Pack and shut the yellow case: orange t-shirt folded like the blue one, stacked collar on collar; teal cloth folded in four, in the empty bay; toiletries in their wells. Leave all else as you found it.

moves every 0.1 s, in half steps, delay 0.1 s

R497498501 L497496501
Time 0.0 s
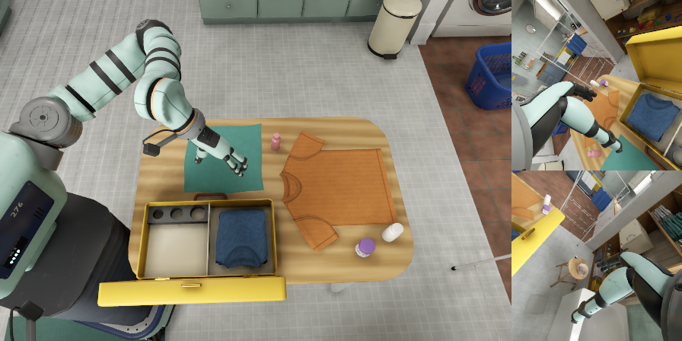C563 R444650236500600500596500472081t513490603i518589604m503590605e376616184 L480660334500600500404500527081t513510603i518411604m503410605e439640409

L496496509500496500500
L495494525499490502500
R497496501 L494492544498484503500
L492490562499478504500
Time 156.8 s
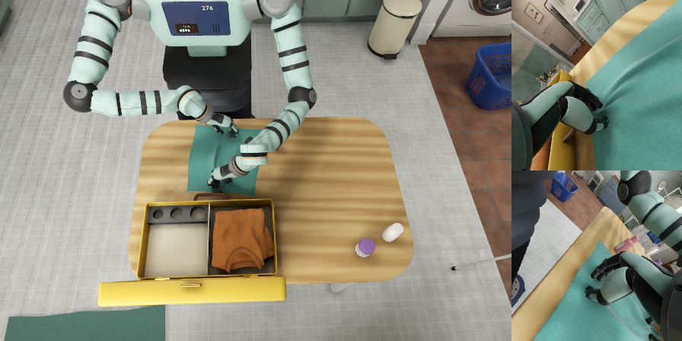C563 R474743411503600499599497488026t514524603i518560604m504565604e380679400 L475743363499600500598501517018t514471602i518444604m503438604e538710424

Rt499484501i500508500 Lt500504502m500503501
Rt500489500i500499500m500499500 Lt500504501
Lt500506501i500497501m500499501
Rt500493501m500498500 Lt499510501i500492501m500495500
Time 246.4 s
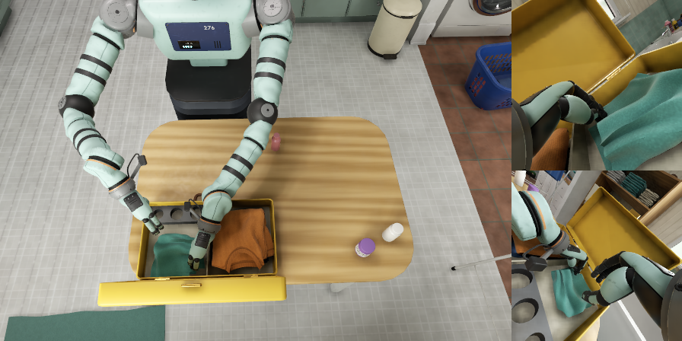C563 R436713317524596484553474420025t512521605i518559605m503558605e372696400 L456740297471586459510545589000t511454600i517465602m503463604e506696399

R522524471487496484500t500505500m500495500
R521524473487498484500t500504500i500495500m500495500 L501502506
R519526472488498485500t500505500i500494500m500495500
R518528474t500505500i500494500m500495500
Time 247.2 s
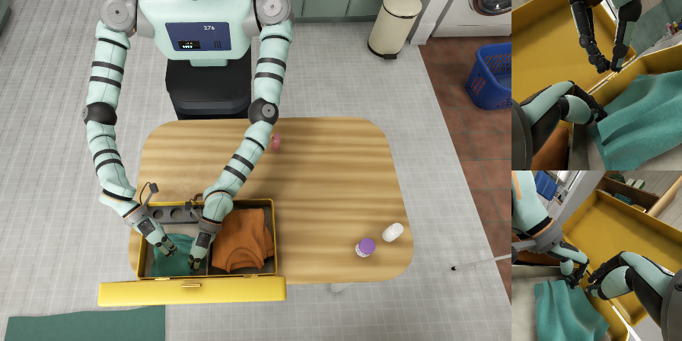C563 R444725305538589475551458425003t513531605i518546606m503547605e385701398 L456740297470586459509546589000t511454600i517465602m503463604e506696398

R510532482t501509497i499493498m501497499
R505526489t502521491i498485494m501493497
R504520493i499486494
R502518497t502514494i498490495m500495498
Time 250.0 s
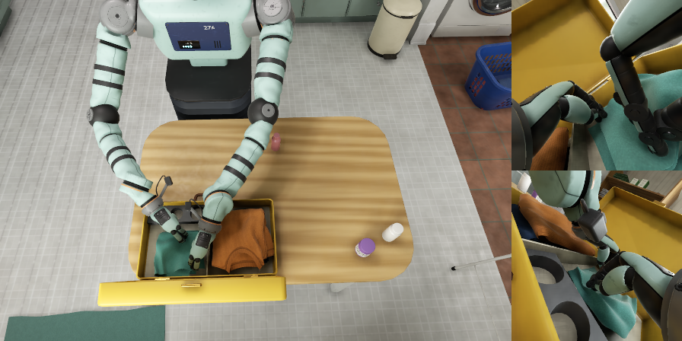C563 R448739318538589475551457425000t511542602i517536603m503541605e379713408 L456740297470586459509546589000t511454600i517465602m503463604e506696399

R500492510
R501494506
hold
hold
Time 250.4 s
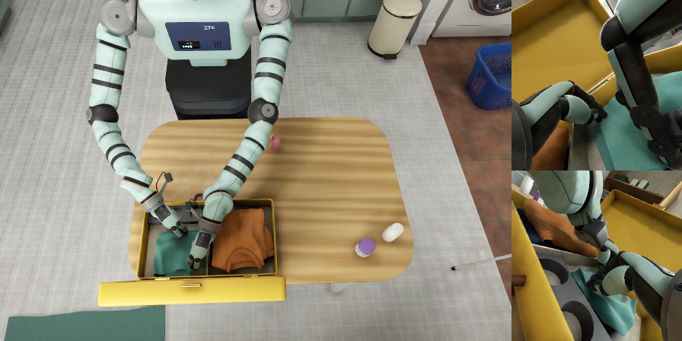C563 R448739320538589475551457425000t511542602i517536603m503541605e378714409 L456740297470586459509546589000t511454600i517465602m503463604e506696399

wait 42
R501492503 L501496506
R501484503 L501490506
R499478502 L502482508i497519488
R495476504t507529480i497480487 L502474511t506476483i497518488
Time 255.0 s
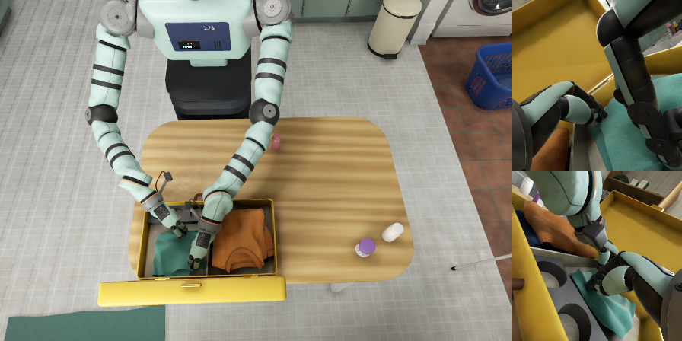C563 R448737320538589475551457425000t511542602i517536603m503541605e378714408 L456739297470586459509545589000t511454600i517466602m503463605e507696398

R493474507502498504500t506521487i498487492m501492495 L502476511499504497500t505483490i498512493m502508495e516488494
R493472510505496506500t503505498i500499499m501498499 L502482508500510493500t503498499i500501499m501501498e510478490
R488466514506494509500t502488503i501512502m501507501 L502480508499514487500t501514504i501488502m500491500e510474490
R486460517508492513500t501491502i501508502m501504501 L505474511500518483500t501512505i501491501m501494500
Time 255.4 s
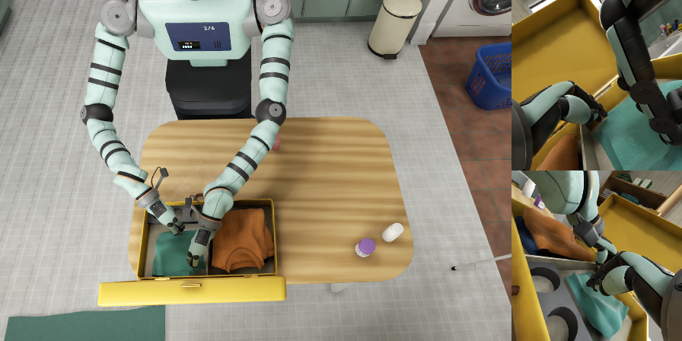C563 R446732322535591478554461425000t511542602i518539604m502542605e375711407 L456736298472587460515545588000t511455600i518463603m503461605e511695397

R485454522510490517500t501486502i501511502m500508501 L509468516500520478500t500517505i501488501m500490501
R484452523510490517500t501492501i500504501m500503500 L511464520500522476500t500515505i502492502m500494501
R485454526505488518500t500491500i500507500m500507500 L515462525500524476500t499521504i501488502m499489501
R485458526500486517500t500497500i499502500m501502500 L515462527500526476500t499518505i502492503m500494502
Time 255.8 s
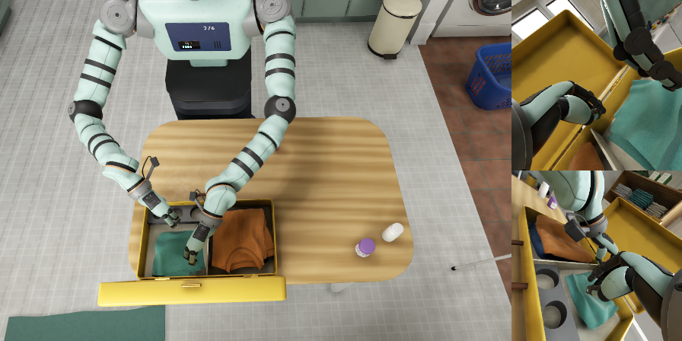C563 R442722326525596486563473427006t512531604i519549606m503549605e371704404 L458729300481591463536541583000t512454600i519457603m503456604e517687395

R485462526494486515500t501492501i500507500m500507500 L517460528500526478500t499523504i502487503m500490501
R486462527492484516500t501497501i499503500m500502500 L520460531500524478500t500509501i500495501m501498500
R487464530492484516500t501492501i499507500m500507500 L524458536497526479500t500509500i499493500m500493500
R487466530492484516500t501498500i499502500m500502500 L526456540496528481500t501503500i499498500m500498500
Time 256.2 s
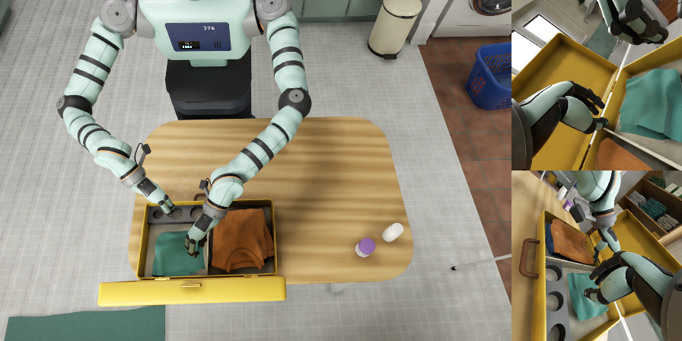C563 R438714332514598484574478436017t512524604i518554606m503554605e366697403 L462721306491593465558534574016t511475604i520446605m503447605e527678394

R490468529490484515500t500494500i500506500m500507500 L532456546497528479500t501507500i499493500m500493500
R491470530491484513500t500499500i500501500m500501500 L536452551497528479500t501503500i499498500m500497500
R490474529493486514500t500494500i500506500m500506500 L537454552498526482500t501507500i499493500m500492500
R492478526494488513500t500499500i500501500m500501500 L535458548498522484500t501502500i499498500m500497500
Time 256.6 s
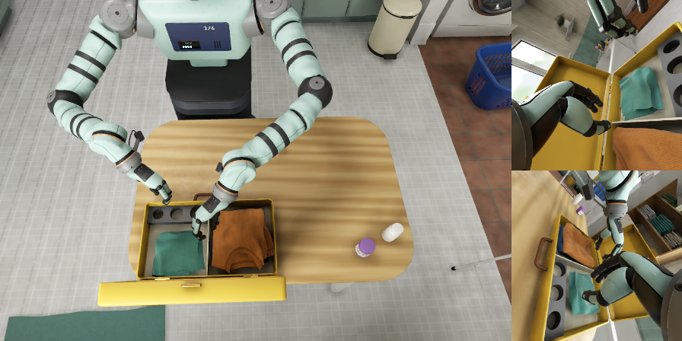C563 R435708338506597477583483447027t512520605i518559606m503559605e361693404 L470712315498593463577525559027t512480604i519441605m503441605e539670396

R495484521494490508500t500494500i500506500m500506500 L527466538498518489500t501507501i499493500m500493500
R495490514496492507500t500490500i500510500m500510500 L520476528500512493500t500511501i499490500m500490500
R497494508t500489500i500510500m500510500 L512486515501506496500t500514500i500486500m500486500
R501496503
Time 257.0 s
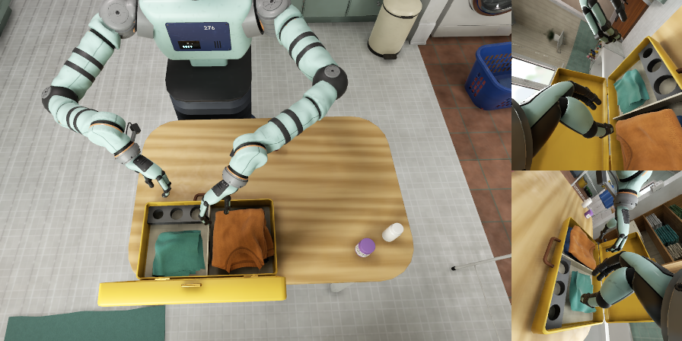C563 R434705341501596474588486454043t512512605i518567606m503567606e358690404 L475706323501592462585520549045t512489605i518432605m503432605e548664400

L501496503i500494500
hold
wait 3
L498496503
hold
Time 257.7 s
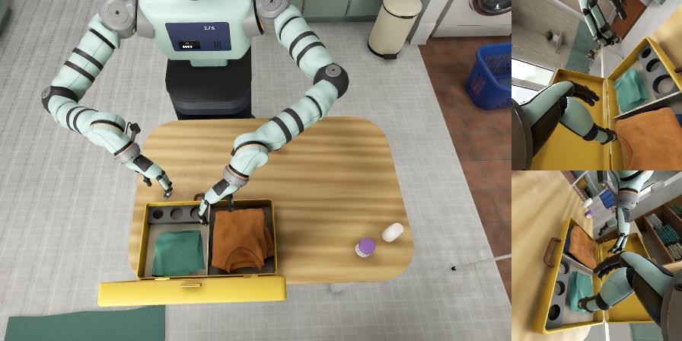C563 R434705341501597474588486454052t512507605i518571606m503572605e358690404 L476705323501592462585519549061t512497604i518423606m503424605e549664400

L499498502
hold
hold
B501504500
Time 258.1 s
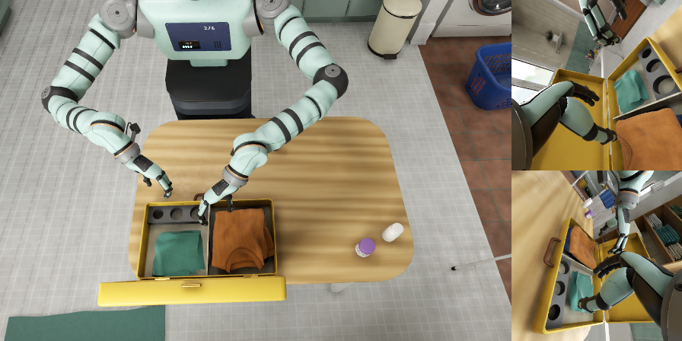C563 R434705341501597474588486454052t512507605i518571606m503572605e358690404 L475705323501592462585519549061t512497604i518423606m503424605e549664400

B503516500
B506531500
R513496502501500503500 B508543500
R516496501 B509549501
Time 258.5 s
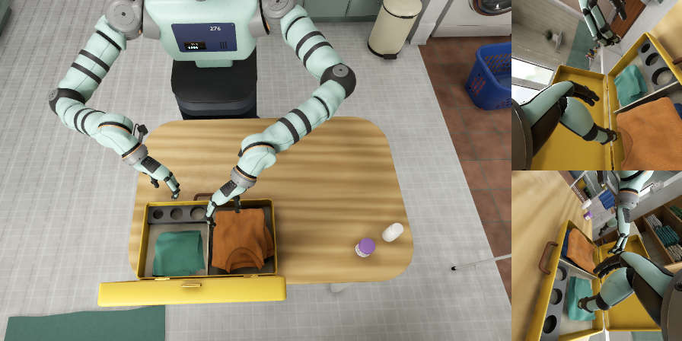C563 R446705339501597474588486454052t512507605i518571606m503572605e371690402 L487705321501592462585519549061t512497604i518423606m503424605e562664398

B509548501
B508540500
B506527500
B502512500
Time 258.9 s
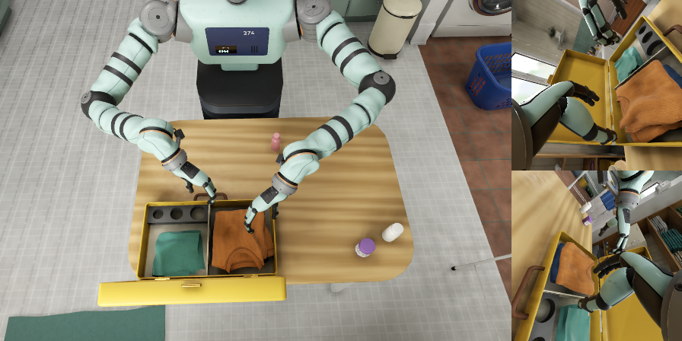C563 R465705336500597474588488454052t512507605i518571606m503572605e386690400 L506706318500592462585520549061t512497604i518423606m503424605e576664395

hold
hold
hold
hold
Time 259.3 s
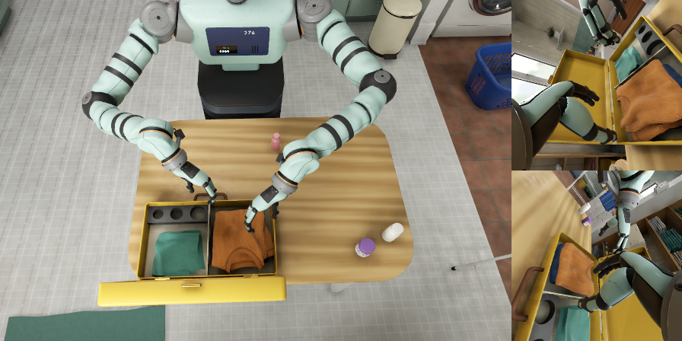C563 R464705337501597474588487454052t512507605i518571606m503572605e389690399 L505705318501592462585519548061t512497604i518423606m503424605e579664395

hold
hold
hold
hold
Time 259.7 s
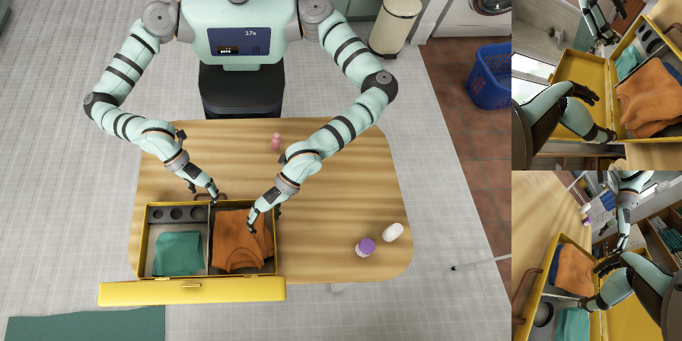C563 R465705336501597474588487454052t512507605i518571606m503572605e389690399 L506706317501592462585519549061t512497604i518423606m503424605e579664395

hold
R507498514 L521498505
R516498530499498502500t500501500 L544498506499500497500
R522496546499496504500t500504500m500498500 L566498509499500494500
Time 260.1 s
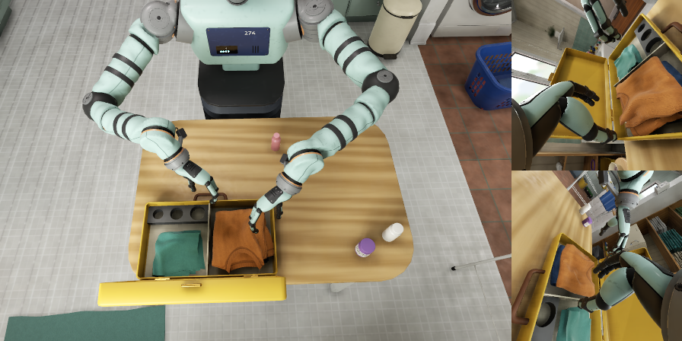C563 R466706338501597474588487454052t512507605i518571606m503572605e389690399 L509706318501592462585519549061t512497604i518423606m503424605e581664395

R528496558498496506500t500501500m500499500 L583496510497498493500t500501500
R535496565497494505500t500503500m500498500 L594498508497498493500
R540498569498494506500t501509499i500495499m500496499 L598500506497498493500
R540498569498494506500t501500500i500498500m500499500 L594500504498498492500
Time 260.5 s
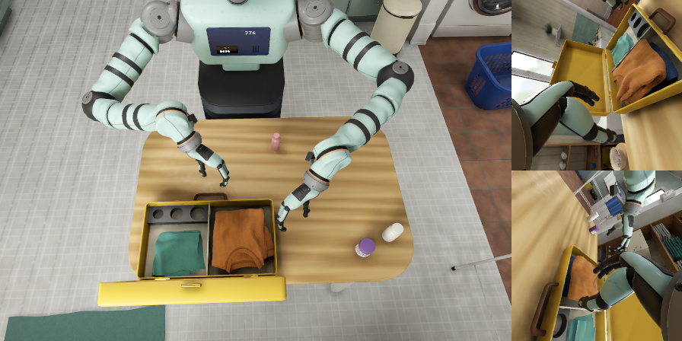C563 R474705353497596472590490458046t513511605i518570606m503569605e389689399 L531706319507591460586515549062t512498604i518423606m503424605e594664404

R542500567499494504500t500505500i500498500m500498500 L588500502498498492500
R541500564501494506500t500496500m500501500 L582502500498498492500
R544500564500494507500t500498500m501500500 L578502500498498492500
R545500562498494506500e541500479 L572502498497498491500e516498518
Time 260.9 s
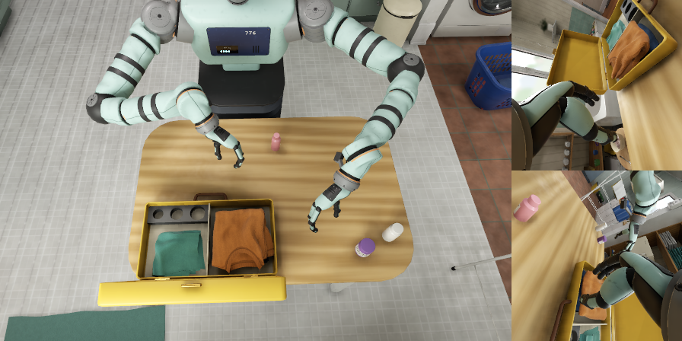C563 R482706365494595471592494461044t513512604i518569606m503568605e392688396 L548707319512590459586511550062t512498604i518423606m503424605e600664409

R544500559498494506500t499500500i500499500m500499500e545502480 L567504497497498491500e513498513
R544500556498494506500 L560504497498498492500
R546502558498494506500t500501500i500498500m500498500 L553504497498498492500
R545502555499494504500t500505500i500497500 L547504495497498491500
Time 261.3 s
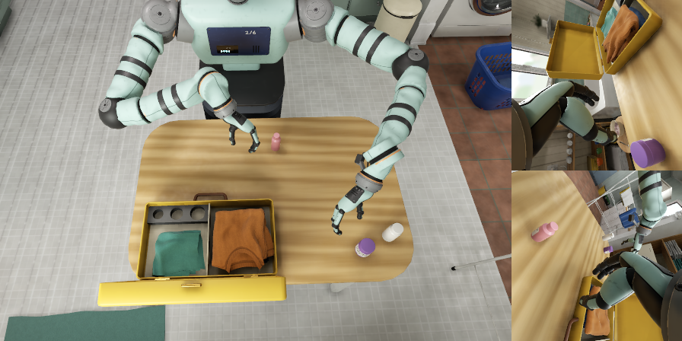C563 R492707378491594468594498466044t512511604i518568606m503568605e403687391 L563708318518588457586507551062t512498604i518423606m503424605e603664414

R544502552499494504500t500501500i500499500m500499500 L542506495497498491500i500499500m500499500
R546508550498494503500 L538508494498498492500
R548514550497494501500 L532508495497498493500
R551522546497492501500 L525512495497498493500
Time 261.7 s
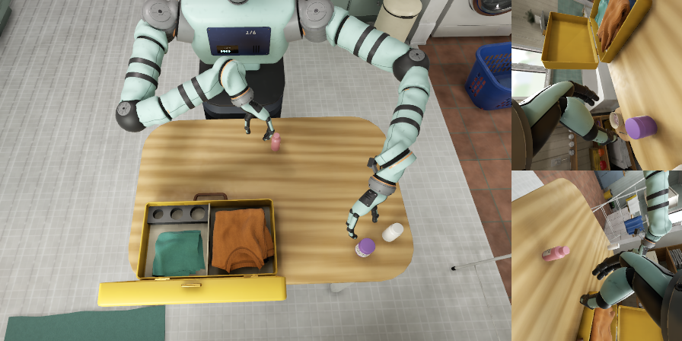C563 R504710391489594466595500470041t512513604i518566606m503567605e419685387 L574711316525586456585502552063t512498604i518423606m503423605e605665415

R550528544497492501500 L521516495497500493500
R546530539498494499500 L513532492
R544528532498494499500e547534510 L507546490
R534522525 L504544491
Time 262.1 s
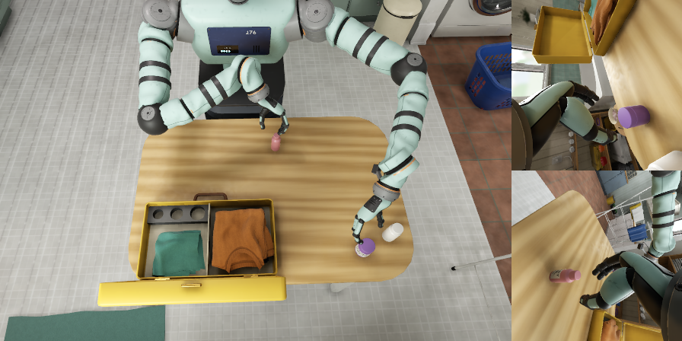C563 R515717399491593464597500475042t512512604i518566606m503567605e432690388 L578719314527585455585500552063t512498604i518423606m503423605e604670414

R522516517498496499500 L500532493
R510506510 L499514497
R501500506
hold
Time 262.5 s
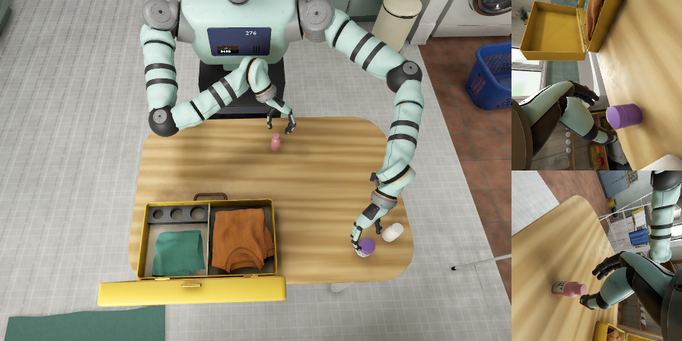C563 R519719401491593463597500477042t512512604i518566606m503567605e435692389 L578724312527585455585500552063t512498604i518423606m503423605e603673413

hold
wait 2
L496494502
R496498502
L496496502
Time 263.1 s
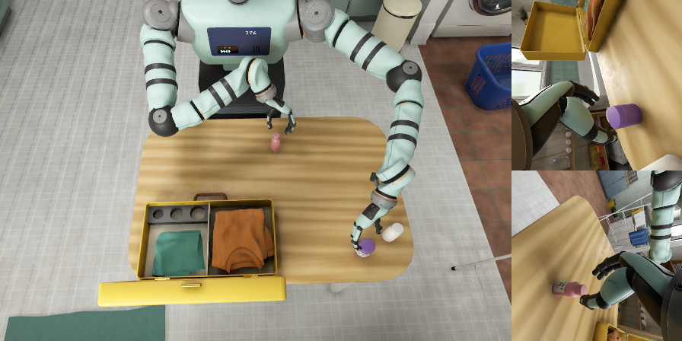C563 R519719401491593463597500477042t512512604i518566606m503567605e435692389 L578723312527585455585500552063t512498604i518423606m503423605e603673413

hold
hold
hold
R497502501i500499500 L499502502i500501500m500501500
R495506497t500502500i500498500m500498500 L502508501t500498500i500502500m500502500
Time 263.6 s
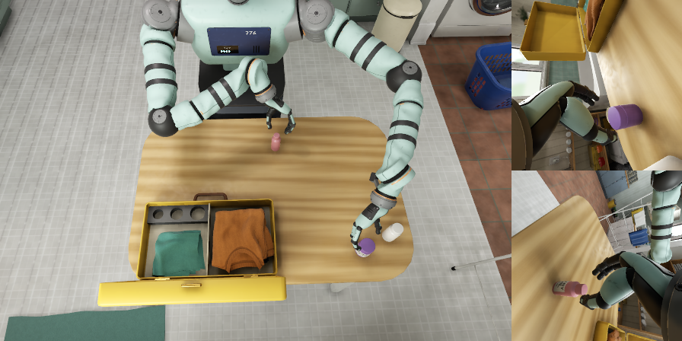C563 R519719401492593463597500477042t512512604i518566606m503567605e435692389 L578723312527585455585500552063t512498604i518423606m503423605e602673413

R493512496t501506499i500495499 L503514499t500495500i500501500m500501500
R493518496t500502500i500497500 L501520498499498497500t501488500i500506500m500503500
R496520495t500506499i500495499m500498499 L502522497t500498500i500500499m500501500
R496518495t501512498i500491498m500495499 L503520495500500500500t500491500i500506500m500504500
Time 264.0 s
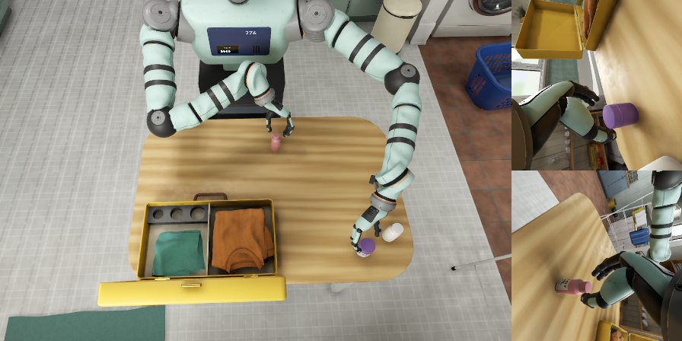C563 R518723399492593463597500477035t513516604i518563605m504565605e433695389 L579727311528585455585500553057t513494604i518425606m503424605e602675412

R497514498t500501500i500499500m500499500 L502516497t500504500i500501500m500502500
R498510499t500497501i500503501m500499501 L501510498t500503500i500501500
R497504501 L500502500
Li500499500
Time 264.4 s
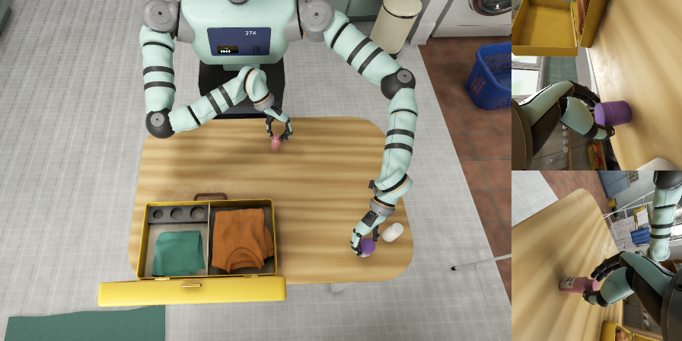C563 R518727398491593463597500477029t513520604i518560605m504563605e432697390 L580732310528585455585500553052t513492604i518428605m503427605e600678411

hold
hold
Ri500499500m500499500 L497500501i500501500m500501500
Rt500503500i500496500m500497500 L497502501t500497500i500503500m500503500
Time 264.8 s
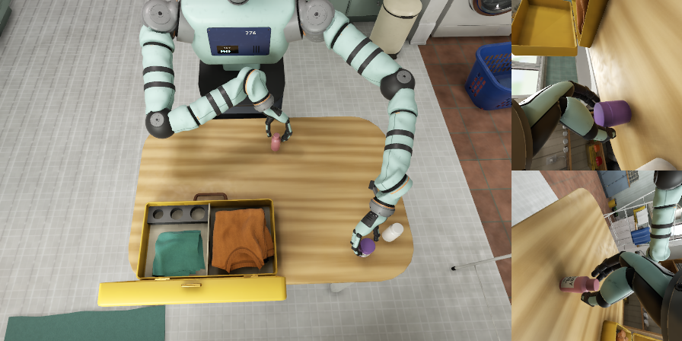C563 R517727398492593463597500477033t513517604i518562606m504562605e431697391 L580732310528585455585500553054t513494604i518427605m503427605e600679411

Ri500498500m500499500 Li500501500m500501500
Rt500507499i500495499m500498499 Lt500492500i500504500m500502500
Rt500501500i500499500m500499500 Lt500499500i500501500
Rt500504499i500496499m500498499 Lt500495500i500504500m500503500
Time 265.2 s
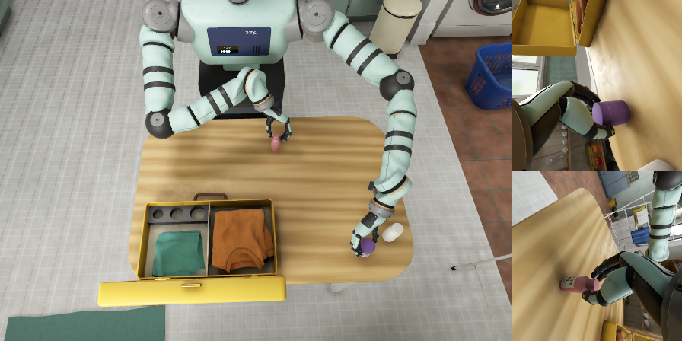C563 R517727398492593463597500477025t513521604i518558605m504560605e431697390 L580733310528585455585500552047t513489604i518430605m503429605e599679411

Rt500500501i500499500m500499500 Lt500501500i500502500
Rt500502500 Lt500497500i500502500m500501500
Rt500505499i500497500m500498500 Lt500492499i500505499m500503499
Rt500504500m500496500 Lt501487498i500508499m500504499
Rt500503500i500496500 L498496503t501487498i500509499m500505499
Rt500497500i500501500m500496500 Lt501487498i500509499m500504500
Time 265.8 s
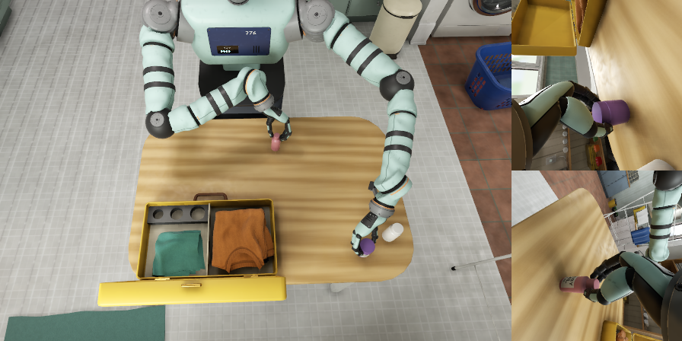C563 R517727398492593463597500477019t513525604i518555605m504557605e432697390 L580733310528585455585500553039t513485604i518434605m503433605e599679411

Rt500497500m500496500 Li500510499m500504500
Rm500496500
Rm500496500 Li499510499
Rm500496500 Lt501487498
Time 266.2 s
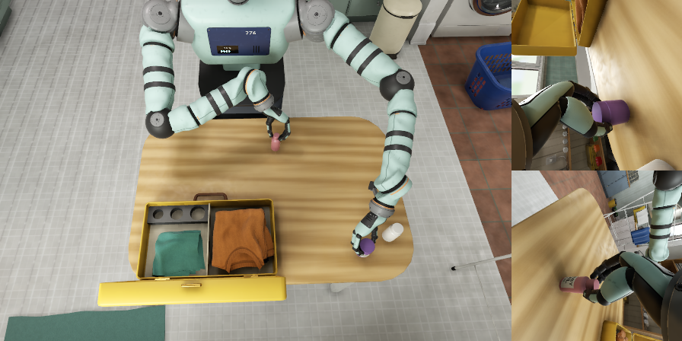C563 R517727398492593463597500477019t513522604i518555605m504552605e432697390 L580733310528585455585500553037t513484604i518435605m503435605e600679411

Ri500501500m500496500
Rm500498500
Rt500505499i500498499m500500499
Rt500508498i500496499m500500499
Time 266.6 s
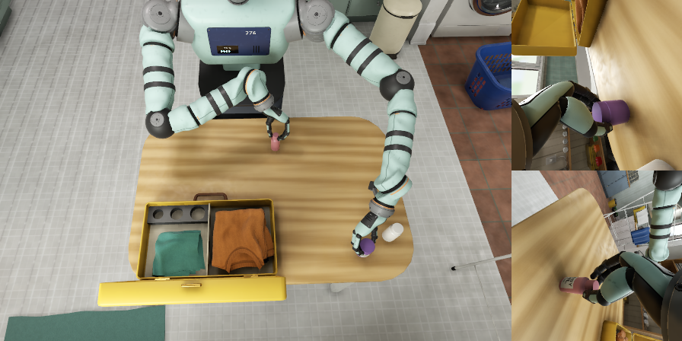C563 R517727398492593463597500477019t513521604i518556605m504549605e432697390 L580733310528585455585500553037t513484604i517435605m503435605e600679411

Rt500507499
Rt500504499m500498499
Ri500498500m500496499
Rt500505499i500497500
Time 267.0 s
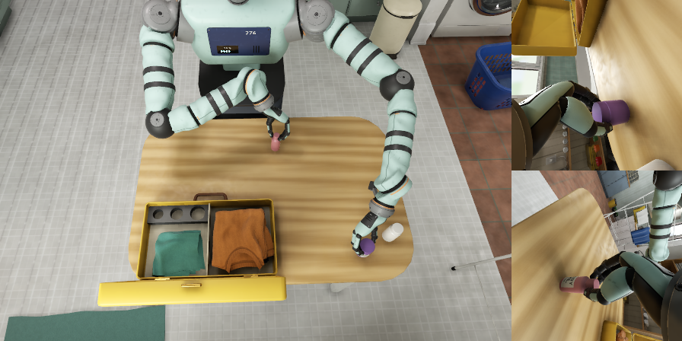C563 R517727398492593463597500477015t513525604i518554604m503551605e431697391 L580733310528585455585500553037t513484604i517435605m503435605e600679411

Rt500507498i500496499
Ri500497499m500496498
R499496502t500508498i500496499m500495498
R499492502 L498492503
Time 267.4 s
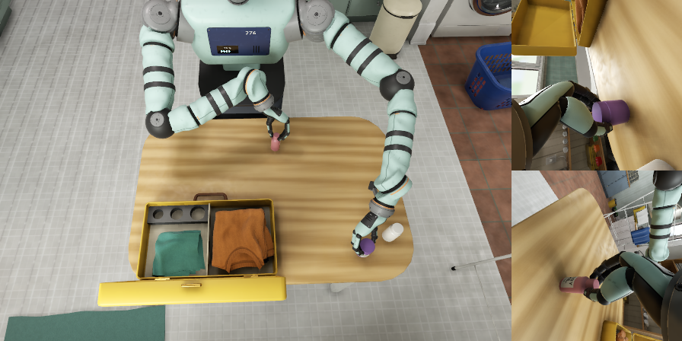C563 R517727398492593463597500477014t513525604i518553604m503550605e431697390 L580733310528585455585500553037t513484604i517435605m503435605e600679411

R499486502 L499486502e496490495
R498484503 L499482502
R498484503 L498482503
R498484503 L497484505
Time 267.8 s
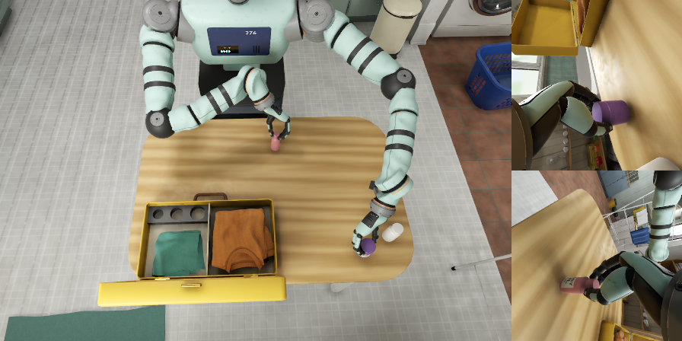C563 R518725398492593463597500477014t513525604i518553605m503549605e432696390 L580731310528585455585500553037t513484604i517435605m503435605e600677411

R496484502 L495482504
R493478500 L492474504
R489468498 L487464508500502500500
R482454495 L481450514
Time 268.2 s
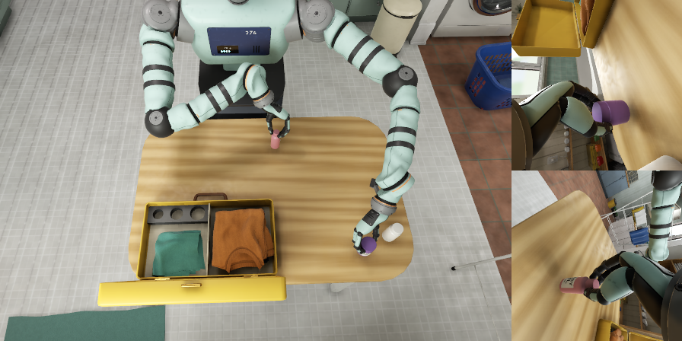C563 R517721398492593463597500477014t513525604i518552605m503549605e432692389 L579727310528585455585500552037t513484604i517435605m503435605e601674411

R474448492 L473442518500504500500
R469454489 L463448519500506500500
R464464485502502501500 L456458518500506500500
R459474479 L448468520500504500500
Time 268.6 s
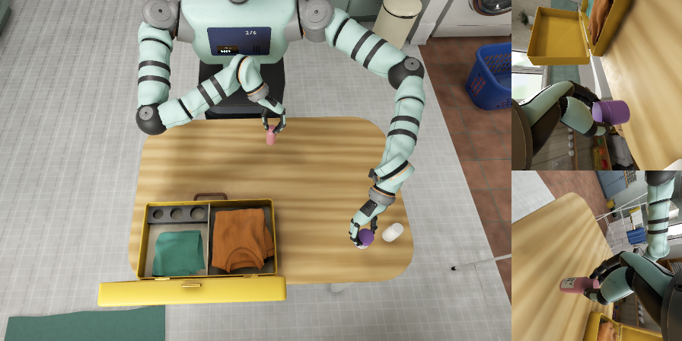C563 R512712396492593463597500477014t513525604i518552605m503549605e427687387 L574717313527585454587500550037t513484604i517435605m503435605e603669413

R452480475500502500500 L442478521500504500500
R447482471e441502508 L434480523500506500500
R445486467500502500500e439506512 L430480525500506500500
R442486465499504502500e434502516 L425482524500506500500e486486485
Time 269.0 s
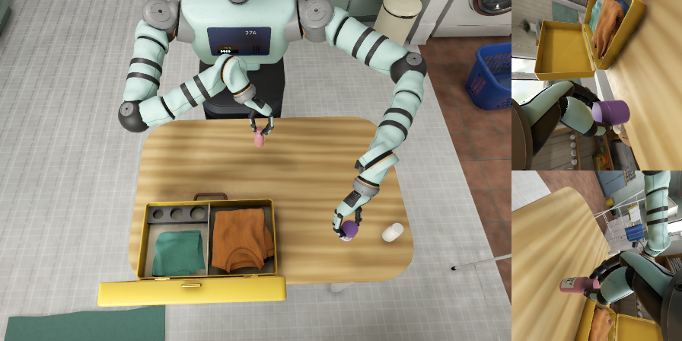C563 R501707389491593464597500476014t513525604i518552605m503549605e412685388 L559712318525584453589500546037t513484604i517435605m503435605e602665412

R438488463 L423486525502506501500
R438490460t499507499 L420486528502506501500
R436490459500502500500t499509498i499495498 L419488527500506500500
R435490456t499510497m501495498 L417490526500506500500
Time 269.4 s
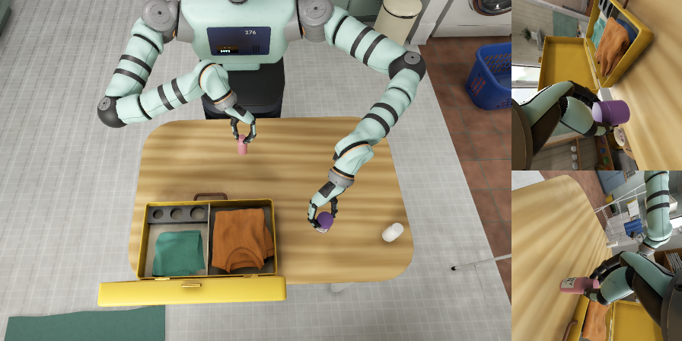C563 R489706381490593464597500474014t513525604i518552605m503549605e401684392 L545710322523585452590499543037t513484604i517435605m503435605e600663410

R435494456500502500500t500512497i500494498 L420492525500506500500
R437494457499504502500 L420492525500506500500
R439494458 L422494527499506502500t500487498m501504499
R442496461500502500500e460508531 L425496524499506502500
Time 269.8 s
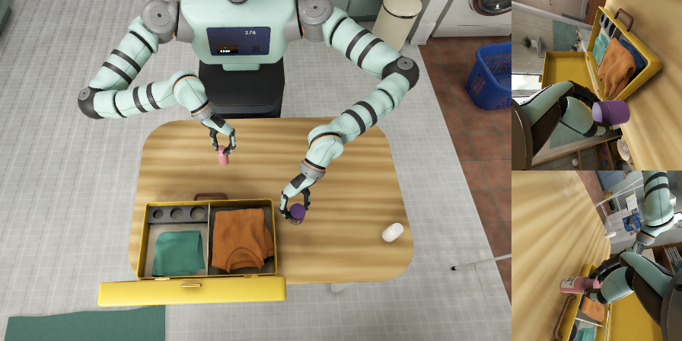C563 R474704371490593464596500473013t513525604i518552604m504550605e387684399 L526708327521585451592499539037t513484604i517435605m503435605e594663404

R442496461 L426498520500506500500
R443498459 L426498517500508500500e455500470
R443498459 L424498516500508500500
R443498459 L425500514500506500500
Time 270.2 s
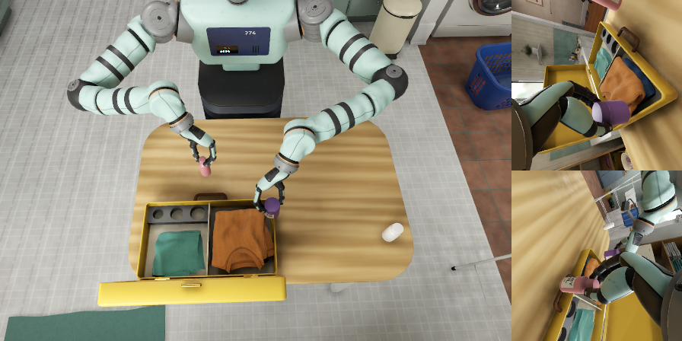C563 R461704361490593465596500472013t513525604i518552604m504550605e378684406 L510708331519585450594499534037t512484605i518435605m504435605e586663398

R444498457 L426500513500506500500
R444500457 L426502510499506502500
R444500457 L424502509499506502500
R446500458 L425502507500506500500
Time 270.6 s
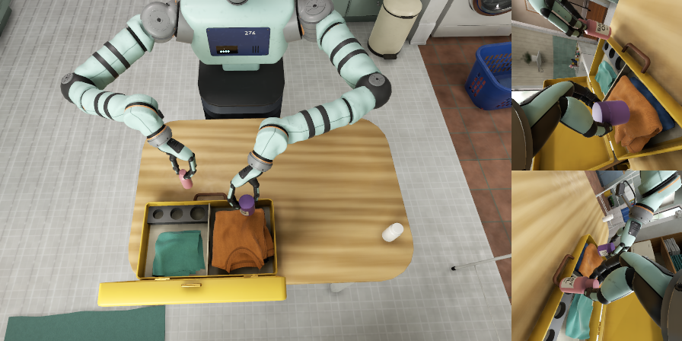C563 R448705351490593465596500472013t513525604i518552604m504550605e373684411 L492709334516585449595499530037t512484605i518435605m504435605e574665392

R447502461 L427504508500506500500
R450500464 L428504507499506502500
R450502466 L428506507499506502500
R450512466 L424510509
